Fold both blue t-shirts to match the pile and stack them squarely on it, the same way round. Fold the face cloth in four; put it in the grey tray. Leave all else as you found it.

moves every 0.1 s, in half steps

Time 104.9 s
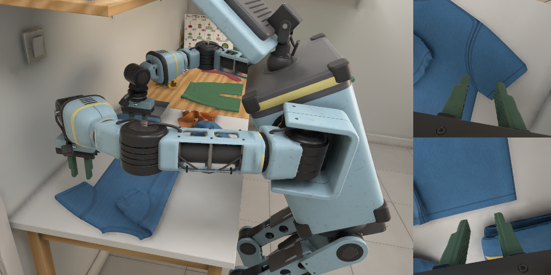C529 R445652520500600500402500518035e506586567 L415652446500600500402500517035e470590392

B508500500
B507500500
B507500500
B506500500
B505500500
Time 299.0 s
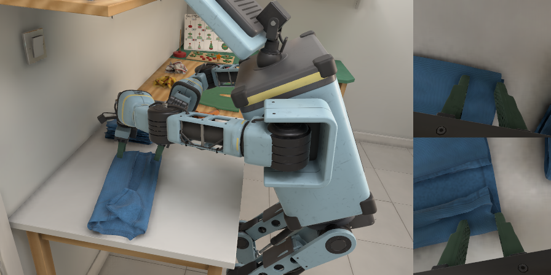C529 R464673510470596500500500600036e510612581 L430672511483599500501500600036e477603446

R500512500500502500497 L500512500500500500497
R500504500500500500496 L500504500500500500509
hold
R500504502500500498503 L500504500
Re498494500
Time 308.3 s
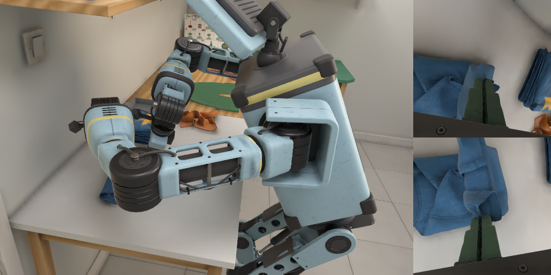C529 R463645467471590534501465594002e487577523 L428644469483586548500451587003e471597373

R499540467496500499500 L499540467504500501500
R500540472 L500540472504500499500
R500540474496500501500 L500540474504500499500
R500540474496500501500e502520476 L500540476504500501500e514514478
R500540476e502522474 L500540474
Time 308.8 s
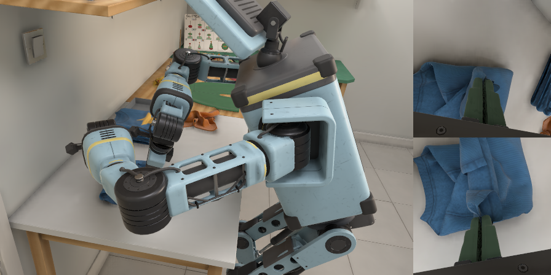C529 R463655459471590531501468595002e487584516 L428655461483584551500448586003e475603366

R500540476498498500500e501540478 L500538476502500500500
R499538480e502550488 L499540478
R499536482498500500500e504542488 L498538484
R500536484e504540486 L500536486
R500534486e506544489 L502532486
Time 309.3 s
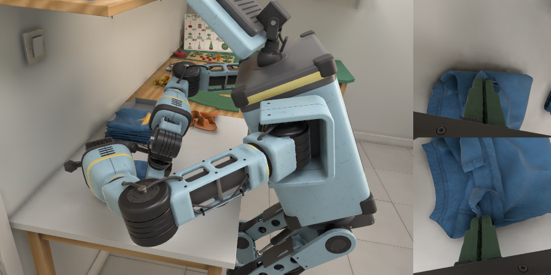C529 R463666454471591530501469595002e488595512 L428665456483584552501448585003e477607362

R499520492e503530492 L502520490
hold
L500502500
hold
hold
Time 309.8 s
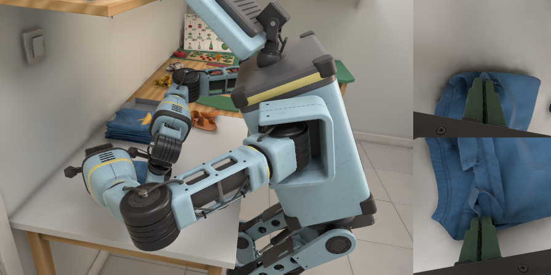C529 R463668453471591530501469595002e488598511 L428667454483584552501448585003e478608362

hold
hold
hold
hold
L500500500502500500500
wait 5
R502490500 L500490500508500499500
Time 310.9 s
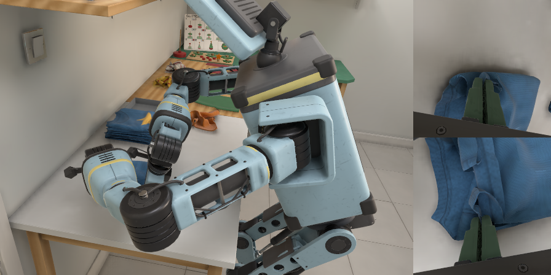C529 R463668453471591530501469595002e488598511 L428667454483583553501446584003e478608361

R502478500 L500478500514500500500
R500472500 L500472500518500501500
R500476500500500500510 L500476498518500499510
R500486498496500499507 L501486496508500499507
R499496494492500499506 L499496492496500499508
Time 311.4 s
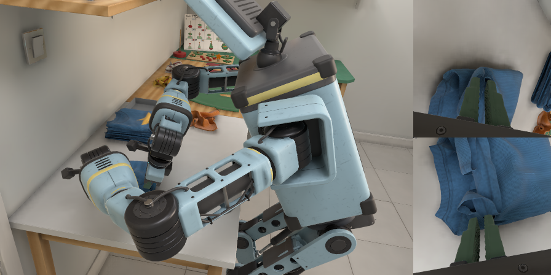C529 R463663452471592528500471596009e488596512 L428662454483577562500437578009e481609357

R499502492492500501500 L499500492492500501500
R500504490490500500508 L499504492490500500506
R500508484486500500500 L500508486484500500500
R499510480482500499500 L499510480478500501500
R499512478480500501500 L499510478474500500500
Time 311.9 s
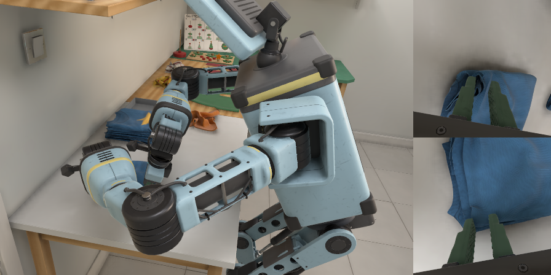C529 R463664448471594516500483599020e488598515 L428663450483585550500449586020e480606358

R499512478478500501500 L502512476474500500500
R502510476480500499500 L500510476474500500500e488478512
R500506476482500499500 L500508476474500500503
R500506476482500501500 L500504476474500500500
R499508478484500502500 L500506474474500500500
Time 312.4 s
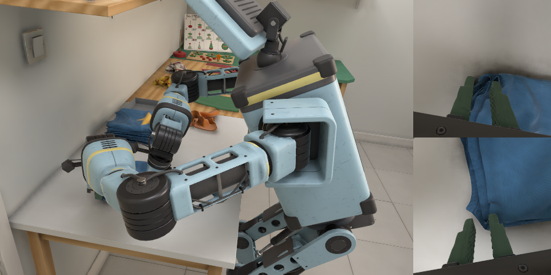C529 R463667442471596499501501600020e488602518 L428666443483594528501472596023e476602362

R502506476484500500500 L500506474472500500500
R499500478484500500500e500506510 L500502476474500500500
R500476488490500500500e497486508 L500474486476500500500
R500448498 L499448494480500501500
R501434504 L500432500482500499500
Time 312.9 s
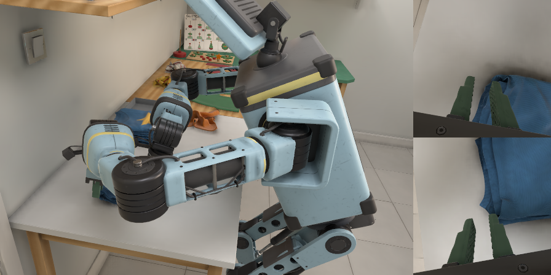C529 R463662438470595491501510599020e487601520 L428661439482598508501492600023e473596367

R501436504 L502436500482500499500
R500462502 L500460502488500500500
R500488500
hold
hold
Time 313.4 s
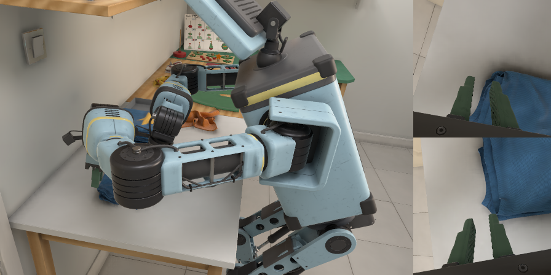C529 R463653439471595491501510599020e487597521 L428652439483598500501500600023e471591370

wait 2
B500498500
B500492500
B499484499
R501498504498500500500 B499476499
R501498504 B499471499
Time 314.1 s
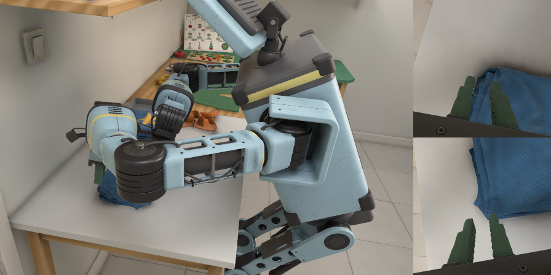C529 R464653445471595491501510599020e488597527 L429652445483598500501500600023e472591376

B499470499
B499471499
L500500498 B499475500
B500482500
B500490500
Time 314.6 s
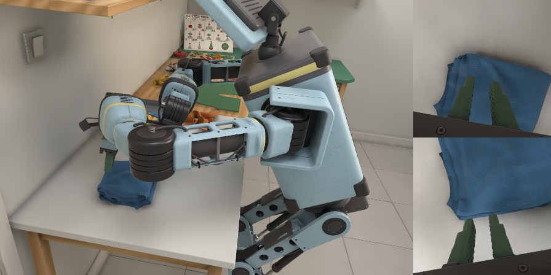C529 R467653460471595490501511599020e491597542 L433652460483598500501500600023e475591390

hold
hold
hold
hold
hold
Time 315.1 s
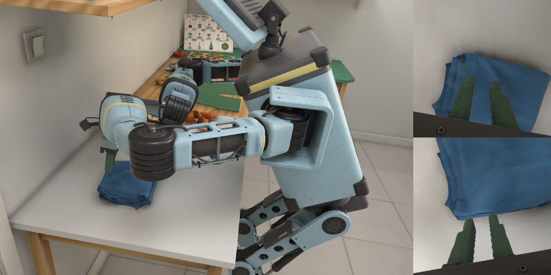C529 R467653460471595490501511599020e491597542 L432652460483598500501500600023e475591391

hold
hold
R499502530498502500509 L499504532496502499507
R497504560496504499516 L498508564490504500513
R494506578496504499500 L497510583488504500500
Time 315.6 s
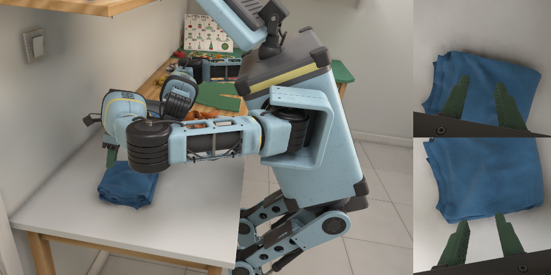C529 R466654468470595489503512599036e491598549 L432653469483598496503505600036e473592398

R496508576496504501507 L496508580488504500507
R497508572496504501500e510502578 L496508578490504500500
R497506570496504499507e513500575 L496508578490504502508
R495506572496504499500e517502573 L496508578488504502500
R498506568496504499500e520504570 L499508573488504500500
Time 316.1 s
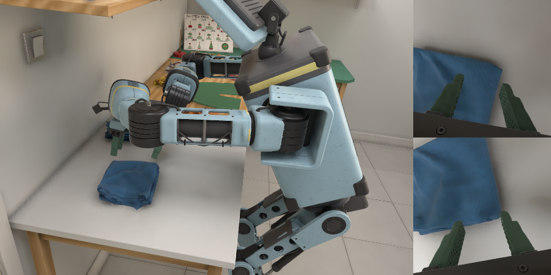C529 R466656488470594486507516598050e494599570 L431655490482597486506516599051e469593424

R498502542 L499504544
R500502514 L500502514
L498500498
R500500498500500500500
R500504500500500500497 L500504500500500500497
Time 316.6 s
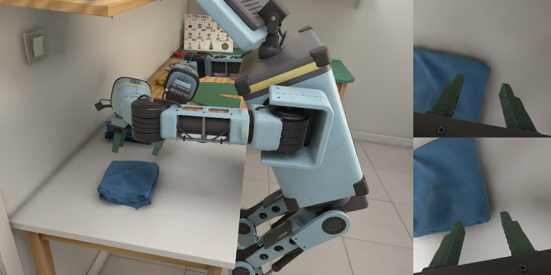C529 R465656491470594486507517598050e496599575 L431656493482597484507517598051e469593431

R499522494 L499522494
R498544484 L498542484
R499556480 L499552480
R499554482 L500550484
R500542490 L500540490e501514494
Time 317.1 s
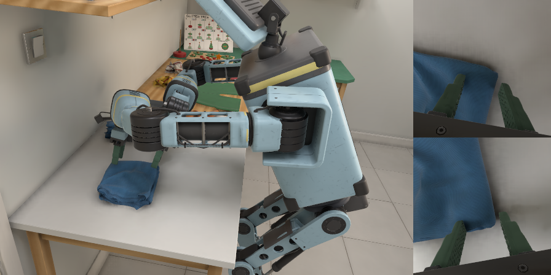C529 R465668487470594486507517598047e496606571 L431667490482597484507517598048e469598429

R500532498e501512496 L501530496
R500526500 L500524500
R500522500 L500524500
R500516500 L500516500
hold
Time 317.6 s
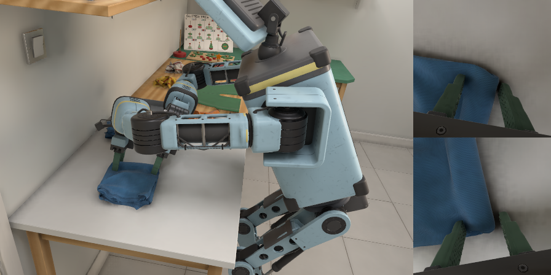C529 R465673487470594486507517598047e496609570 L431673490482597484507517598048e470601429

R500500500
hold
R500500500498500500493 L500500500500500500493
R500500498496500499500 L500500498496500501500
R499500496492500501494 L499500496492500501490
R499500494490500500500 L499500494490500500500
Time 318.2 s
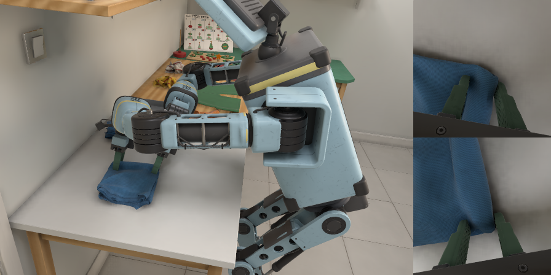C529 R465673487470594484507519598035e497610571 L431672489481597482507519598035e470601430

R499500494490500500494 L499500494490500500494
R499500494490500500500 L499500492490500500500
R499500492490500500494 L499500492490500500494
R501500492490500500500 L499500494490500500500
R501502494490500500494 L499500494490500500494
